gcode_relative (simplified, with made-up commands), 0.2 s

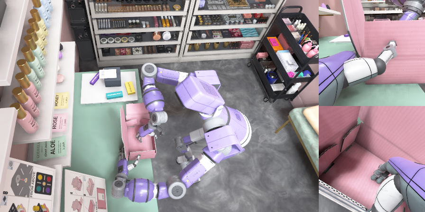R 416 0 849, -23 6 -97, 97 -3 -23, 81, tips 15 -1 125, 21 94 125, 4 95 125, -12 95 122. L 528 136 834, -51 -31 -80, -22 95 -22, 67, tips 96 -67 68, 24 -143 97, 5 -153 102, -18 -146 97. Base. Camera 566 588 2180, -17 -51 -84, -98 18 8

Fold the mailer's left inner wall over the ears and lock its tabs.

T1 G91 G1 X0.0 Y0.0 Z0.0 A0.0 B0.0 C0.0 S84.6
T1 M100 (middle) 0.4 -1.4 0.0
T2 G91 G1 X-1.7 Y-15.8 Z2.1 A1.6 B-1.4 C-0.7 S65.0
T2 M100 (thumb) 0.4 -2.7 -3.7
